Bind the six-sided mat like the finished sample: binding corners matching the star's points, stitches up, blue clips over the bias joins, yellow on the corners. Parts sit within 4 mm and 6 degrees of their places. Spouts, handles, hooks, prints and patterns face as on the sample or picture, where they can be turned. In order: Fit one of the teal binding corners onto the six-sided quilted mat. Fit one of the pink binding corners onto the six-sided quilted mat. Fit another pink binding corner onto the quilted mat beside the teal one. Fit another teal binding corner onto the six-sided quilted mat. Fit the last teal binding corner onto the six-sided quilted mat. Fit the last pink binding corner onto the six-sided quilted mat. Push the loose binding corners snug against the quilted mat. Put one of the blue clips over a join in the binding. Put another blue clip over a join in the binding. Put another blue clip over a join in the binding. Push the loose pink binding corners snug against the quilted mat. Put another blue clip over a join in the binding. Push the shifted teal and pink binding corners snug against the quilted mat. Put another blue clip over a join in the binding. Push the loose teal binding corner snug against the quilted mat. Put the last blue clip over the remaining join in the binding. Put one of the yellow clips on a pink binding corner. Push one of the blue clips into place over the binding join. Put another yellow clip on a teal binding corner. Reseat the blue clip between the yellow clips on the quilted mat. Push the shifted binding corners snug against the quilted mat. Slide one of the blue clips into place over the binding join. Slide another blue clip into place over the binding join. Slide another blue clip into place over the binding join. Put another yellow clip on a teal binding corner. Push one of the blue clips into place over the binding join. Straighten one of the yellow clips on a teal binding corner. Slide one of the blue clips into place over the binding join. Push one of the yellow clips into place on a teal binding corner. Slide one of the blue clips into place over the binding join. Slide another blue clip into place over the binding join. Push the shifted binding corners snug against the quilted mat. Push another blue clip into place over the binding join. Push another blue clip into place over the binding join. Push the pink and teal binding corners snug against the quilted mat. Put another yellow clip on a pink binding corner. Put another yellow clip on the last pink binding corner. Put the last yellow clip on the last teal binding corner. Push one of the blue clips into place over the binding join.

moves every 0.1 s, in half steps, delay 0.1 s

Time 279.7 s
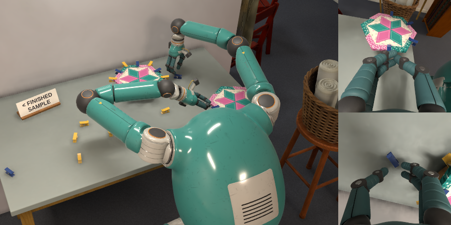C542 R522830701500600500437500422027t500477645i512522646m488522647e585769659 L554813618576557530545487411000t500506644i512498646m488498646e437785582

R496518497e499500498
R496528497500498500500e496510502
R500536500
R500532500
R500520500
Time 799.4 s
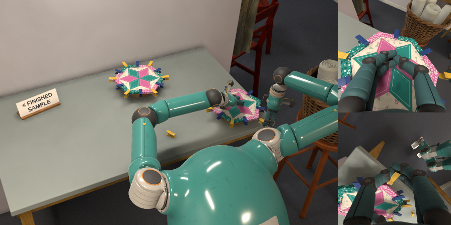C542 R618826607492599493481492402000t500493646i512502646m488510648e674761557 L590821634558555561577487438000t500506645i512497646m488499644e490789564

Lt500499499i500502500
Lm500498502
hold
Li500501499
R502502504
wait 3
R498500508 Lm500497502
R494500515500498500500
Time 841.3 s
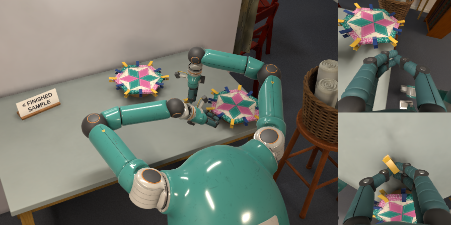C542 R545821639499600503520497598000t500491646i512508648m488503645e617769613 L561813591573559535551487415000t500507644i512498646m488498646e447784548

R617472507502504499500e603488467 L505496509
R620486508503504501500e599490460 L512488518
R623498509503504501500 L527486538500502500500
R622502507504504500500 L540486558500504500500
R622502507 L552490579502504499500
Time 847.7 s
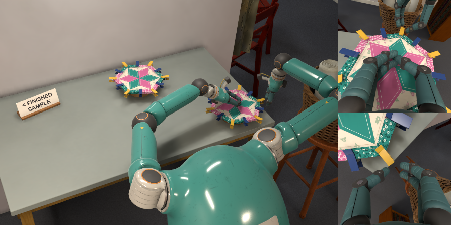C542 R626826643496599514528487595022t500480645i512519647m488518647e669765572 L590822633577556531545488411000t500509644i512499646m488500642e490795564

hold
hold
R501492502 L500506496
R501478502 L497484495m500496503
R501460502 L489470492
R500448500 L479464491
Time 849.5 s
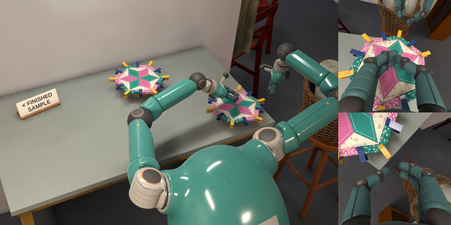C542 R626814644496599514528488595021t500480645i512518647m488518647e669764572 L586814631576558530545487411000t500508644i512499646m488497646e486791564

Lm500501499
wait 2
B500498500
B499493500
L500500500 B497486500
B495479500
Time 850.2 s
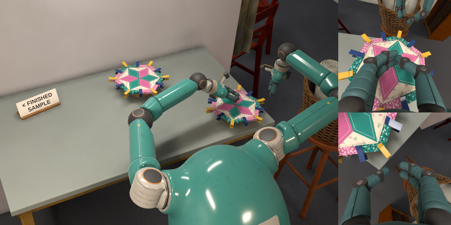C542 R628814644497599514528487595021t500480645i512518647m488518647e670764573 L587814631576557530545487411000t500508644i512499646m488498646e487791564

B494473500
B494469500
B494467500
B494467500
B494469501
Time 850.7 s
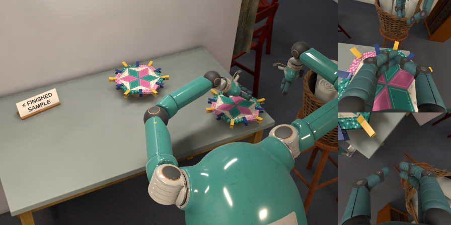C542 R645814649496599514528488595021t500480645i512518647m488518647e688764577 L604814636576558530545487411000t500508644i512499646m488498646e504791569

B494473501
B495479500
B497486500
R497498499 B499493500
hold
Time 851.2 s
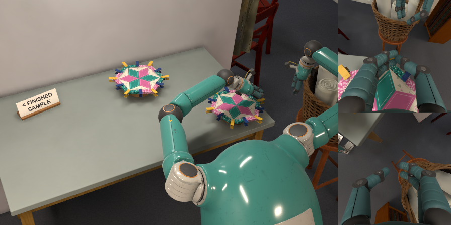C542 R655814651496599514528488595021t500480645i512518647m488518647e697764580 L615814639576558530545487412000t500508644i512499646m488498646e514791571

hold
hold
hold
hold
hold
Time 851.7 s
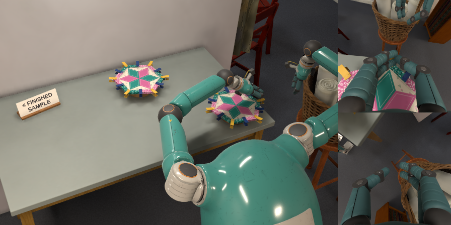C542 R655814651496599514528488595021t500480645i512518647m488518647e697764580 L614814639576558530545487411000t500508644i512499646m488498646e514791571

hold
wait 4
R490492499499498503500t500504500i500495500m500495500 L493496495496498502500t500500501i500499500m500499500
R477484494498496508500 L482492487490494507500t500505501i500493501m500494501
R454478486496494518500t500504500i500495500m500494500 L464488476482490512500t500512501i500486501m500487501
R430478479493492529500t500504500i500495500m500494500 L449490464473484517500t500514501i500484501m500485501
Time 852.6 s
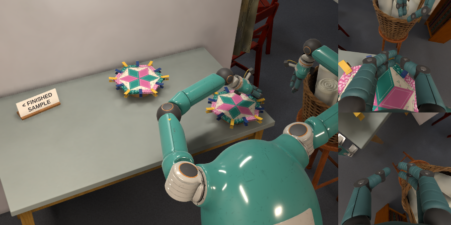C542 R649811650489599512526491596014t500483645i512514647m488514647e697764581 L610813636572563529549484414002t500512645i512494647m488493646e511787571

R409480474490488537500t500504500i500495500m500494500 L434492454465478524500i500488500
R396484472491486541500t500504500i500495500m500494500 L426496447462474530500t500504500e465434485
R391490470493486545500t500504501i500495500m500494500 L421500443463472532500
R387496468493486547500t500504501i500495500m500495500 L418506442464470533500
R388504470493488547500t500505500i500495500 L419512444465468532500t500499500
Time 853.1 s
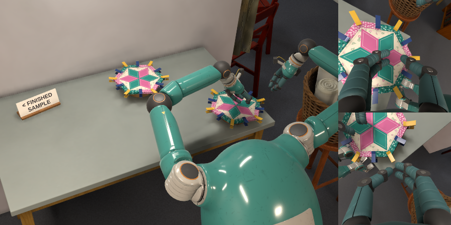C542 R621807642453588502514506599001t500489646i512508647m488506647e696764583 L590813622546587519573475436022t500521646i512482647m488482647e502772567

R386512471493488547500t500506500 L421512443468466533500
R388522470495488546500t500508496i500494497m500494497 L421514443470464537500e490454485
R396528472496490543500t500516492i500487494m500487494 L422514444473464538500e491456484
R412532477498492538500t500518489i500485492m500485492 L429522449478466535500e494472489
R434536483497494529500t500518490i500485493m500485493 L440530457482472530500e493482490
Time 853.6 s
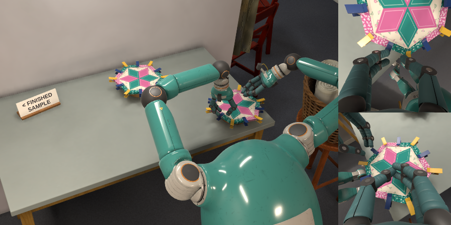C542 R592812634423563492500513599000t500496644i512502645m488502646e693766589 L568818607512599505595490469022t500520646i512482647m488481647e498762563

R463534490500496516500t500511494i500491496m500491496 L460534472487480523500
R486530496t500504498i500497499m500497499 L480532488493488513500t500499500
R499518498501500502500t500499500i500501500m500501500 L502526504497494506500
Rt500499500i500501500m500501500 L511516512
R500500500 L510508510
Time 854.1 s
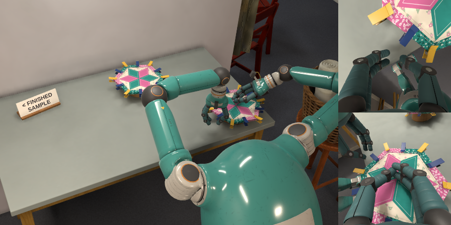C542 R587818633419557491498513599000t500495644i512503646m488503646e691768591 L563825604500600500598500480021t500520645i512482647m488481647e500762564

hold
hold
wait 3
L501498502
Ri500499500
Rt500501500 L500498500
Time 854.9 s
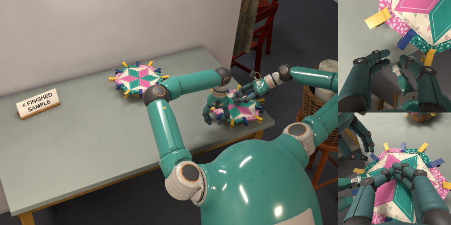C542 R587818633419558491498513599000t500495644i512503646m488503646e691768591 L564825605500600500598500480021t500520645i512482647m488481647e501763565

hold
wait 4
Rm500499499
R500504500t500502499
R500510500
R502516499 L503500505
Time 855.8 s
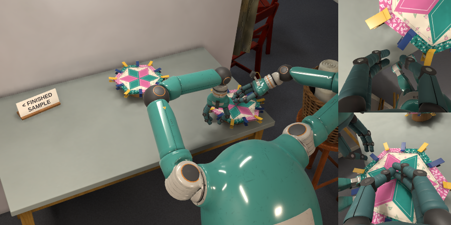C542 R587818633419558491498513599000t500495644i512503646m488503646e691768591 L564825605500600500598500480021t500520645i512482647m488481647e500763565

R502518499 L508502514
R500522500t500501500 L512502518
R500530500m500498500 L515502519
R502532499 L517500518
Ri500498499 L516500516
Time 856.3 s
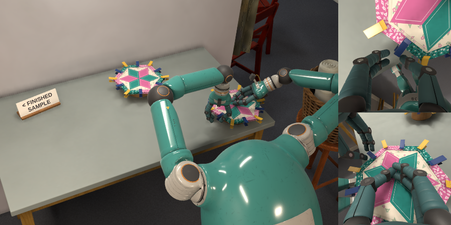C542 R587822634418556492498512599000t500494645i512503646m488500644e691769592 L566825608500600500598500480021t500520645i512482647m488481647e504763566

R503530494m500502502 L509500513
R503530494m500503502 L505502509
Rt500502499
hold
Rt500501499 Lt500501500
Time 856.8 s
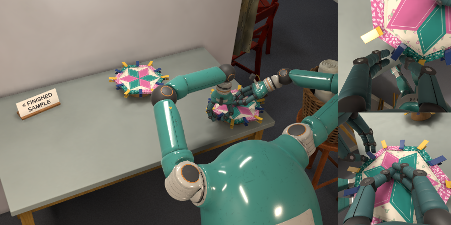C542 R587822634418556492498512599000t500494645i512502646m488500643e691769592 L568825610500600499598500480020t500519645i512482647m488481647e507764567

Ri500499500m500503503 Lt500495500i500505500m500506500
hold
Li500505500
Rm500504503 L501500502t500495500i500505500m500506499
Lt500495500i500505500m500506499
Rt500501500 Li500505500m500506500
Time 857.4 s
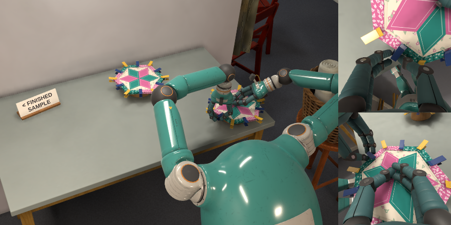C542 R587822634418556492498512599000t500493645i512502646m488500643e691769592 L568825610500600500598500480008t500513645i512488647m488488647e507764567

Lt500495500i500505500m500505500
Lt500501500i500501500m500505500
Rt500501499m500505503 Lt500498499i500503499m500501499
Lt500495497i500505497m500502498
hold
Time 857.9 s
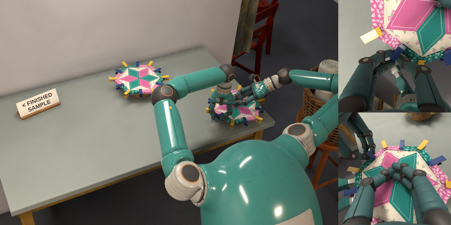C542 R587822634418556492498512599000t500493644i512502646m488500643e691769592 L568825610500600500598500480001t500510645i512490647m488495646e507764567

Lt500494498i500506498m500502499
Rt500500499
hold
Rm500505503
hold
Rt500501500
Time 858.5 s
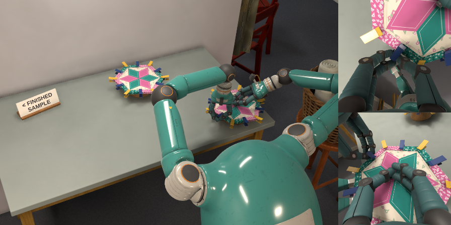C542 R587822634418556492498512599000t500492643i512502646m488500642e691769592 L568825610500600500598500480000t500509645i512490647m488497645e507764567

L500502504
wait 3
Rt500500501
Rt500500501m500506504
Rt500500499
Rt500500499 L502502504499502498500t500493497i500508496m500502499
L504500503494506494500i500509496
L503500501491512491500t500492497
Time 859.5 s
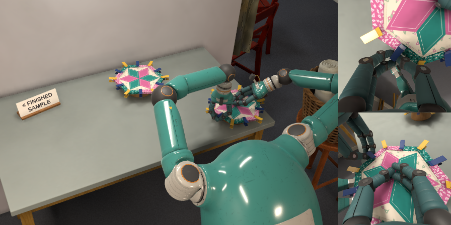C542 R587822634418556492498512599000t500492643i512502646m488500642e691769592 L568825610500600499598499478000t500509645i512490647m488497645e507765567

L504502500491518491500t500493497i500510496
L506502499498510496500
L506502499507492505500
Rm500506504 L506500499509488509500
L504500500502504504500
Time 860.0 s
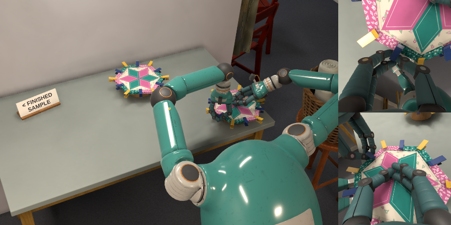C542 R587822634418556492498512599000t500492643i512502646m488500642e691769592 L569825610502600499597498475000t500508645i512489647m488497644e507765567

L501502502496512497500
L501502502495508496500
hold
hold
L501502502494512494500
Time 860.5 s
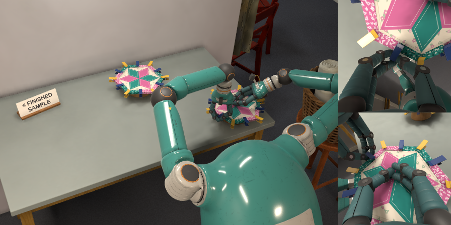C542 R587822634418556492498512599000t500492643i512502646m488500642e691769592 L569825610502600497595497470000t500508645i512489647m488497644e507766567

L500502504489524488500
L500502504488526486500
L502502504489522488500
L503502501499504498500e502492499
L506504499511484512500e503474494
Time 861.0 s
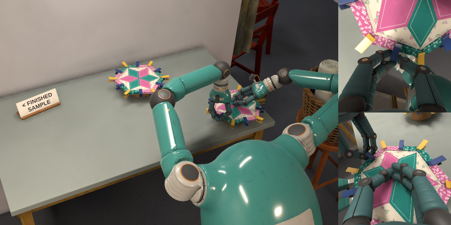C542 R587822634418556492498512599000t500492643i512502646m488500642e691769592 L569825610509599489588487455000t500509645i512488647m488498644e506769568

Rm500507504 L508502498518474520500
L506502499517476518500
L503502501506492506500
L501502502494510494500
L499502503493512492500t500498499i500508497m500500501
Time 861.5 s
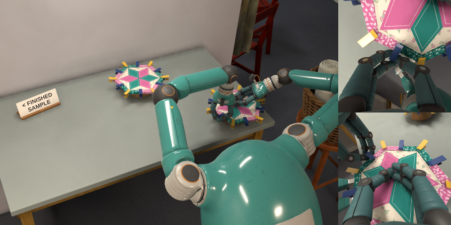C542 R587822634418556492498512599000t500492643i512502646m488500642e691769592 L569825610499600500595501467000t500507645i512489647m488498644e508765567

Lt500499500m500499501
L504502503499502498500t500497499i500509497
Lt500496498i500510496m500501499
Lt500494498i500511496
Lt500494497i500512495m500502499
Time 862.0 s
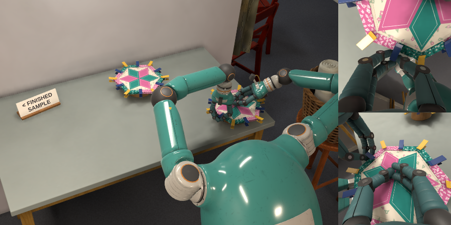C542 R587822634418556492498512599000t500492643i512502646m488500642e691769592 L569825610502600498593497463000t500508645i512489647m488498644e507765567

L502502504t500496498i500508497
L500502504t500499499i500502499m500500501
Lt500501500i500499500m500499500
L500502504t500502500i500497500m500497500
L499504503t500504500i500496500m500496500
L498502501t500505500i500495500m500493501
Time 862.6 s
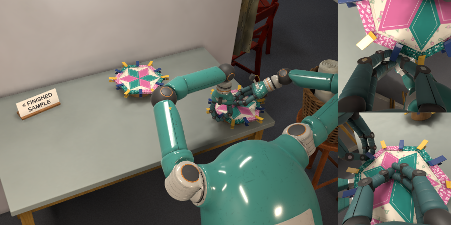C542 R587822634418556492498512599000t500492643i512502646m488500642e691769592 L569825610502600498593497463001t500510645i512487647m488496644e507766567

L496502500t500509500i500492499m500488501
L494500497i500495499m500489501
L492502493i500498500m500491501
L489502488
L484502484m500497501
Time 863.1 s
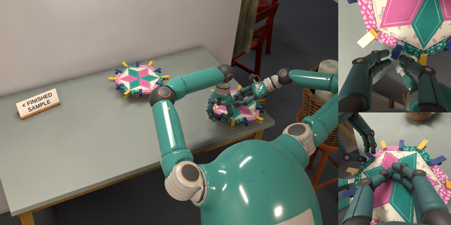C542 R587822634418556492498512599000t500492643i512502646m488500642e691769592 L567826608502600498593497463020t500519645i512481647m488484646e504765567

L482500483498500501500
L485500485
hold
hold
R506524494 L501502502
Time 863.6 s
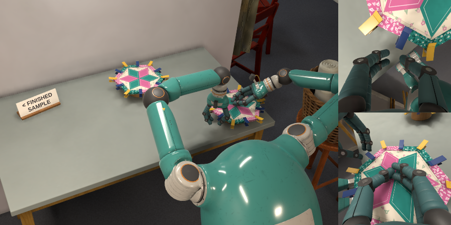C542 R587822634418556492498512599000t500492643i512502646m488500642e691769592 L564825605502600497593497463021t500519645i512481647m488482647e500765565

R506502494
R504476495m500506504
R504452498
R500440500t500505498i500497498m500497499
R500460500t500515493i500489494m500488495
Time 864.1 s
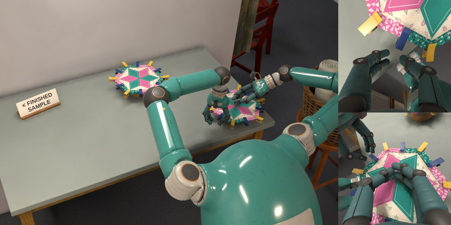C542 R587817633419557491498513599000t500492643i512502646m488505646e691768591 L564826605502600497593497463021t500519645i512481647m488482647e500765565

R500486500t500523486i500482490m500480490
Rt500517490i500486492m500486493
Rt500509495i500492496m500493497
Rt500502499i500497499m500498500
Rt500496502i500502501m500503502
Rt500496501i500503501m500503501
hold
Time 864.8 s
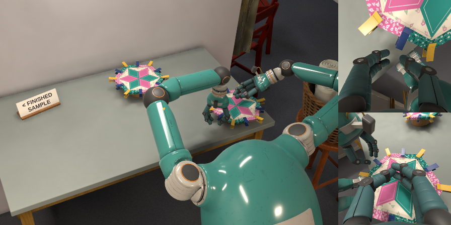C542 R587812633419557491498513599000t500493643i512502646m488503646e692767590 L564826605502600497593497463021t500519645i512481647m488482647e500765565

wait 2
Rt500504498i500496498m500496498
Rt500514492i500488494m500488494
Rt500523486i500481489m500481489
R499500498t500519487i500483490m500483490 L498498501t500504500i500496500m500496500
R493494492500500496500t500504496i500498497m500498498 L495488496t500513500i500488500m500487500
R487488484501500490500t500475505i500526504m500524504 L491476491t500521500i500480500m500479500
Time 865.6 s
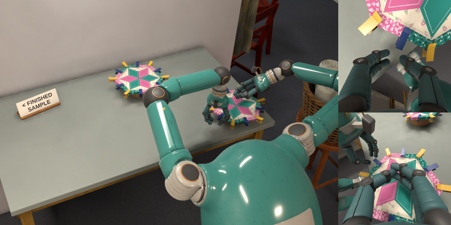C542 R587812633419557491498513599000t500498640i512499644m488500644e692767590 L564826605502600497593497463022t500520645i512481647m488481647e500765565

R474480469502500478500t500455505i500541504m500541504 L475460488t500522500i500478500m500477500
R461474453503500469500 L454450486
R446472438504498457500t500471501i500528500m500529500e451490549 L425448491e443472467
R439472429505500450500t500489500i500515499m500515499 L398452496e431476456
R435474426507502446500t500497500i500508499 L383456498e425484450
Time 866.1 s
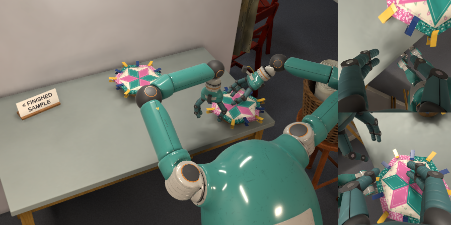C542 R578806621438578492500510599069t500453645i512540648m488540648e682764601 L551814602502600497593497463071t500544645i512457647m488456647e488758558

R434478424507502446500 L378462498e428490448
R434484424507500446500t500501500m500501500 L376466499
R434488424505500447500t500501500 L377470500
R440496430504502452500 L386476500500500500500
R451500443504500461500t500501500i500499500e365458503 L404484500
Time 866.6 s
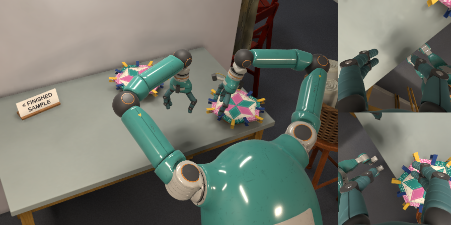C542 R563802603477597497504504600076t500452645i512545647m488545647e650755615 L522805602502600497593497463072t500545645i512456647m488456647e473757547

R467504461504500473500t500501500 L434492499
R480506476502500483500m500499500 L462498500
R492504489t500502500i500500499 L485500501
R498502496
Rt500501500 L500500500
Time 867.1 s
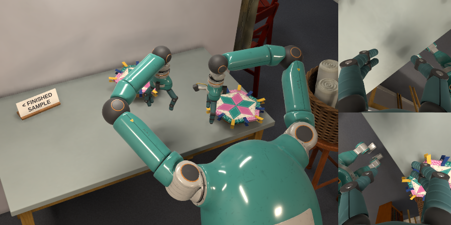C542 R555802593500600500505500600074t500454645i512544647m488545647e627748615 L506803602502600497593497463072t500545645i512456647m488456647e467758541

hold
hold
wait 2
L501500497
hold
hold
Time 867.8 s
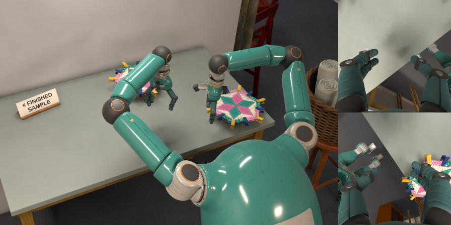C542 R555802593500600500505500600073t500454645i512545646m488545647e627749615 L506803602502600497593497463072t500545645i512456647m488456647e467758540

hold
hold
hold
hold
hold
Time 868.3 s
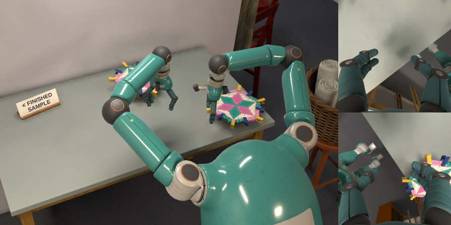C542 R555802593500600500505500600073t500454645i512545646m488545647e627749615 L506803602502600497593497463072t500545645i512456647m488456647e467758540

hold
hold
hold
hold
hold
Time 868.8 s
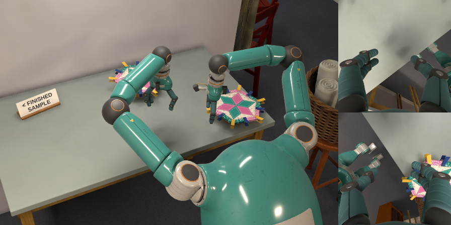C542 R555802593500600500505500600073t500454645i512545646m488545647e627749615 L506803602502600497593497463072t500545645i512456647m488456647e467758540

done
